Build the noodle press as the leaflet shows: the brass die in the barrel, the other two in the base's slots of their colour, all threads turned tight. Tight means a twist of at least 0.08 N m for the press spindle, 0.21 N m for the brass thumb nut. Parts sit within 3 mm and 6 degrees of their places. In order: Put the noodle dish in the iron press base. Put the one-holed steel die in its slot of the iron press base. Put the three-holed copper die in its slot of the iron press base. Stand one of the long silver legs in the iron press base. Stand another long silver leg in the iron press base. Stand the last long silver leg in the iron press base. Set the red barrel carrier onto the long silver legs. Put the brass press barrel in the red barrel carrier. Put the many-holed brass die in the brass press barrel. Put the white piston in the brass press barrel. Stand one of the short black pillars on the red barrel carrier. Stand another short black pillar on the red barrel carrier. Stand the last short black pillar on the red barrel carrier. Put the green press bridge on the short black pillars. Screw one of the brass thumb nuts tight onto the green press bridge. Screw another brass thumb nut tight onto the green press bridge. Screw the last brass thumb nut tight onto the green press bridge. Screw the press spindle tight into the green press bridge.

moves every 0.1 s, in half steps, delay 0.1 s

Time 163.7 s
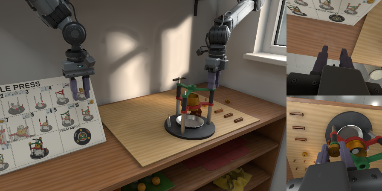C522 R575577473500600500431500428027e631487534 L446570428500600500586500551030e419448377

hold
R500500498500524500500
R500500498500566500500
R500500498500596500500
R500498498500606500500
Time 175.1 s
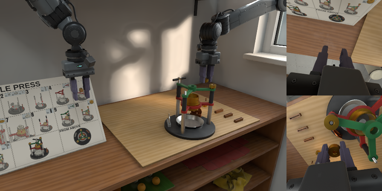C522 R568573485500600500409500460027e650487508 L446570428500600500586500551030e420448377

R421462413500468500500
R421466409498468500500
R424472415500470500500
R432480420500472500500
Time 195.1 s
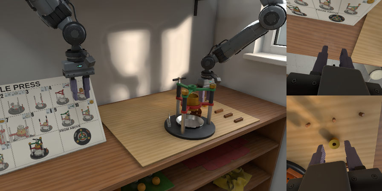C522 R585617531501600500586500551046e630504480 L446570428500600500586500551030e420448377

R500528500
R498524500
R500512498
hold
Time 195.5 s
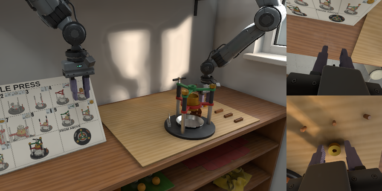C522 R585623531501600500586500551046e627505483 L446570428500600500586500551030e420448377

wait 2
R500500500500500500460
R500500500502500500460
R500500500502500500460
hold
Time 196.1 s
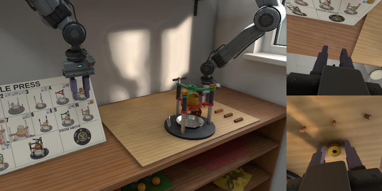C522 R585623531500600501586499551046e627505483 L446570428500600500586500551030e420448377

R500500502500500500464
hold
R500494500500496500500
R498472498498484500500
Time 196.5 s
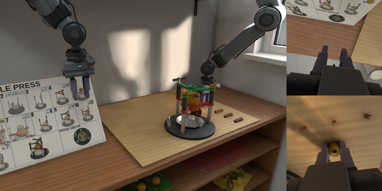C522 R585623531500600501586499552027e628505483 L446570428500600500586500551030e420448377

R495448495498466500500
R485430490500440500500
R473422476500420500500
R458422461498410500500
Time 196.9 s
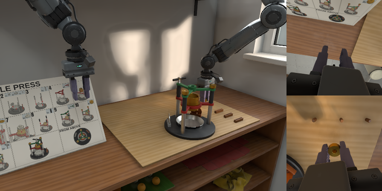C522 R583613530500600501569499572027e634501484 L446570428500600500586500551030e420448377

R447426453498406500500
R441428450500404500500
R441428448498404500500
R442430446498406500500
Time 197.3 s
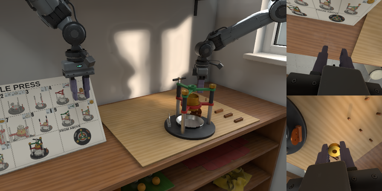C522 R573596520500600501505499600027e642496492 L446570428500600500586500551030e420448377

R441430448498406500500
R443428449498406500500
R443432453498410500500e437544460
R450446460500426500500e417550400
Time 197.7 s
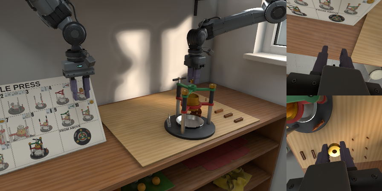C522 R560580508500600500437500578027e638499496 L446570428500600500586500551030e420448377

R457458465500440500500e405540345
R463464466498444500500e404516335
R460460459498436498500e420496366
R453454454500428498500e447490413
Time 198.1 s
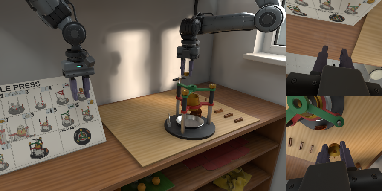C522 R550569500499600500407499536027e619506469 L446570428500600500586500551030e420448377

R460474461500442498500e484498475
R475502478500464500500e512508526
R491512493500484500500
hold
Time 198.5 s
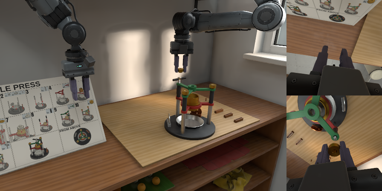C522 R542564492500600501400500495027e614506461 L446570428500600500586500551030e420448377

hold
hold
R500518502500500502500e521506544
R498536502e537510587
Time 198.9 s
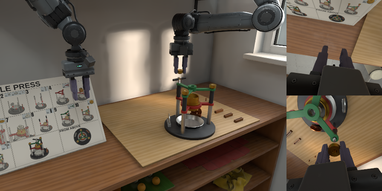C522 R542565492500600500400500493027e615506462 L446570428500600500586500551030e419448377

R501538506e532508592
R500534502
R500528498
R502524500500508500500
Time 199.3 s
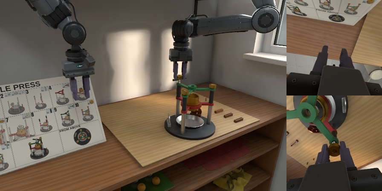C522 R541573492500600500400500493027e621507481 L446570428500600500586500551030e419448377

R502514500500548500500
R502504500500590502500
R502502500500610500500
R502502498498614500500
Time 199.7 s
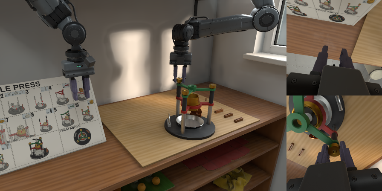C522 R542576492500600501404499528027e624506487 L446570428500600500586500551030e420448377

R502502498500616500500
R504502499500616500500
R505502497500614500500
R505502497500606500500
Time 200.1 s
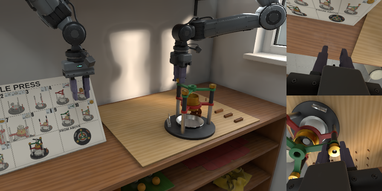C522 R542576492500600501459499591026e629505485 L446570428500600500586500551030e420448377

R505502497500568500500
hold
R505502497500504500500
hold
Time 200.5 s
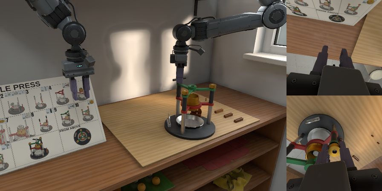C522 R542576492500600501508499600026e630504484 L446570428500600500586500551030e419448377

R505502497500500500510
R505502497500500500505
hold
hold
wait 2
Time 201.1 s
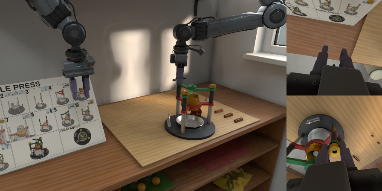C522 R542576492500600501509499600032e630504484 L446570428500600500586500551030e419448377

R493500503
R476498508
R462498512498500500500
R469498501
